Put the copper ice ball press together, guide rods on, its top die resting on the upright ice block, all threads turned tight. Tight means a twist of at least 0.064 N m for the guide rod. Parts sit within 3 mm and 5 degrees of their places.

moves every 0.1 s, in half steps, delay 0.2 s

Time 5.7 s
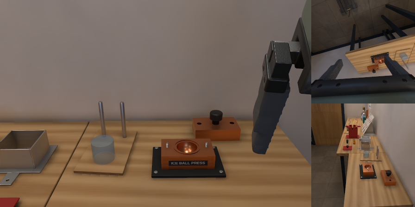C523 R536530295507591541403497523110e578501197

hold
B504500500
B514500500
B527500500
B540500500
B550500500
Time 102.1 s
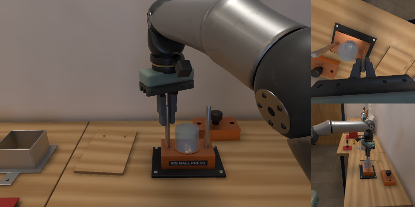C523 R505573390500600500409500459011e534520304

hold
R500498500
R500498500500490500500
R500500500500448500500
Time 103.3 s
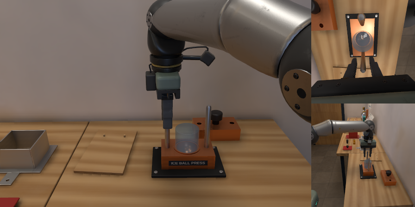C523 R505573389500600500515500401032e540518306

R500500500500392500500
R500500500500392500500
R500494500500400500500
R500474500500436500500
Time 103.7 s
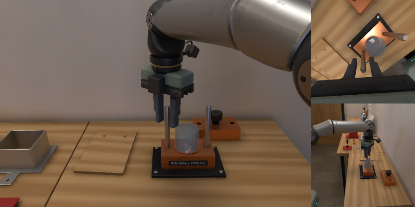C523 R505573389500600500583500444032e544517307

R500454502500470500500
R501448506502482500500
R505458519504484501500
R518484546511482504500
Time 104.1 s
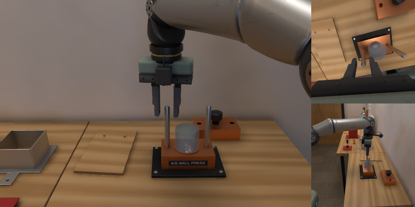C523 R505567390500600501599500483032e546517309

R532514571517480505503
R551530579521476506500e518500512
R563536577526474505516
R579532568528472503500
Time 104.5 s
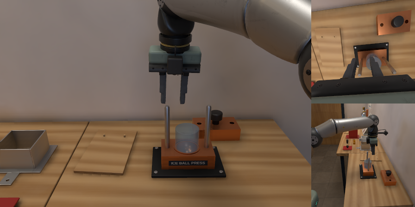C523 R510565401496599510600504499035e548518312

R589530555528472503514
R597524538526474501500
R595516526527476499500
R577510514522480500500
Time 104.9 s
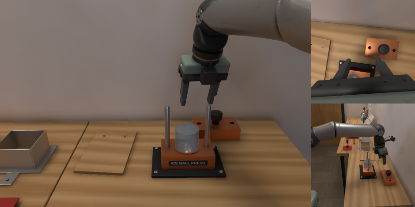C523 R528572415490595528598505521064e556515312

R554504504514486501500
R526502501506494499500
hold
hold
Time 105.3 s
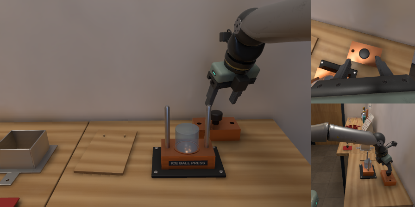C523 R543574417485591539594501534064e565510306

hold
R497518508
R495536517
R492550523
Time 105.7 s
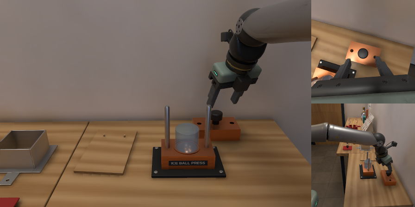C523 R543574418486591540594500534064e565510305

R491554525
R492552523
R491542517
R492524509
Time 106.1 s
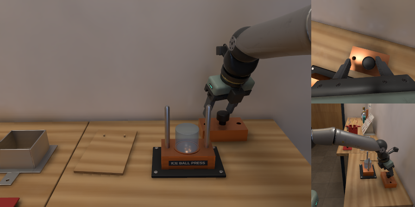C523 R542585423486591540594500534064e564513311

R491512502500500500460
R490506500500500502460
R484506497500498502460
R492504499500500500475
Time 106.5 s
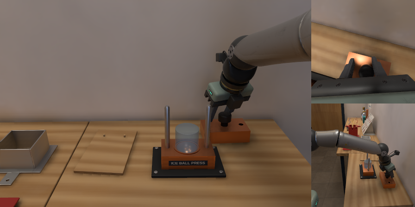C523 R543589425487591540594499533030e563515314

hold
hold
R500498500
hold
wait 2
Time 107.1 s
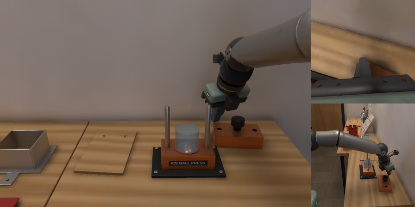C523 R541590424486591540594500533000e563515314

R502474498500502500540
R507448493500504500540
R520432477500506500540
R538438462498508500528
R553474447498508500500
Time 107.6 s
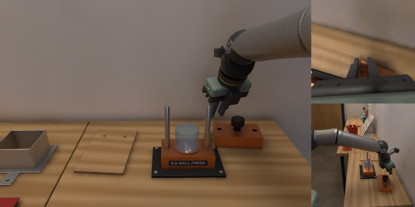C523 R541584424487591540595500532037e563514312

R557518443498506500500
R541542465498504500500
R520548493500504500500
R502550511
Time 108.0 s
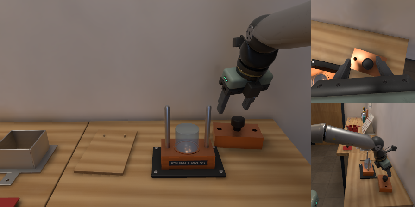C523 R552578413489591540596500527065e568508302

R497544516
R498526512
R499508504
hold
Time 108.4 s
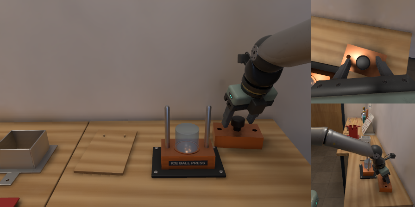C523 R554588414490591540597500525065e568509304

R498500500500500500460
R500500500500500500460
R500500500500500500460
R500500500500500500490
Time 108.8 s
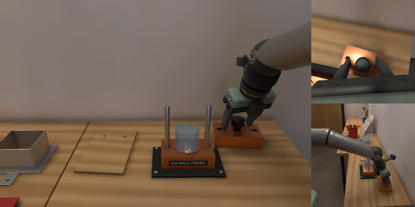C523 R554589415490591540597500525053e567509305

R500500500500500500490
R500500500500500500490
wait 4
R500480500
R498456500500498500500
R494424499
R489406496500498500500
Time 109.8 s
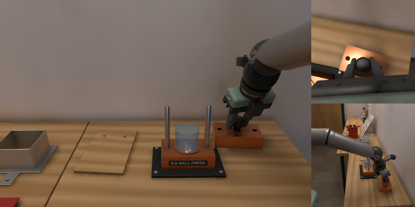C523 R554589414490591539597500525035e567509305

R477400492500496500500
R467402490502496500500
R456406486502496500500
R449414480502496500500
